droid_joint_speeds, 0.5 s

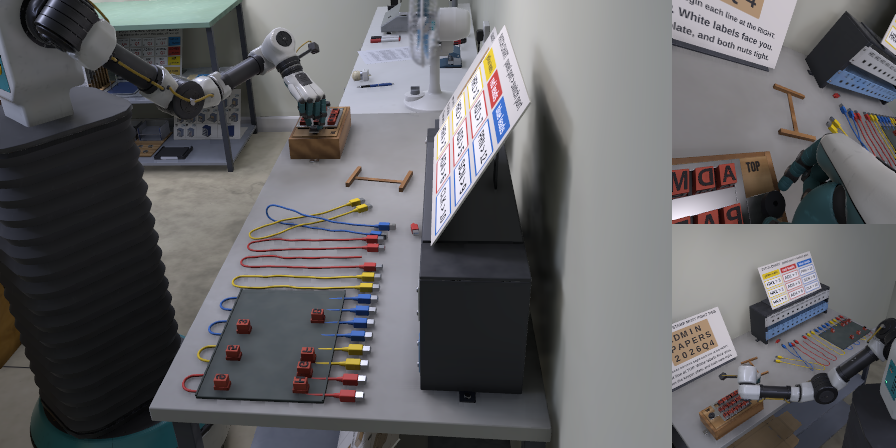R joints 42 -5 60 -41 -102 89, 560 -291 931, 0 1 -100, -6 -100 -1, 17, tips 15 24 124, 15 68 125, 7 44 63, -10 43 56, -22 41 51. Torso joints 403. Base. Camera -580 -1591 1570, 59 65 -48, 71 -70 -7

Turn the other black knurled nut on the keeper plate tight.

[-0.46, 0.21, 0.91, 0.82, 0.60, -1.87, 0.80, 0.000, 0.000, 0.000, 0.000, 0.003, 0.000, -0.002, -0.001, 0.016, 0.000, -0.002, 0.012, -0.001, -0.002, 0.011, 0.000, 0.000, 0.000, 0.000]
